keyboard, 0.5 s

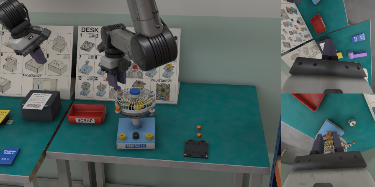R -100 693 1313, 1 100 0, 72 0 70, 28. L -333 559 1221, 36 93 11, -62 33 -71, 0. Base. Camera 873, -1 49 87, 100 3 0

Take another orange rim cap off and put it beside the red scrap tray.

R> f14
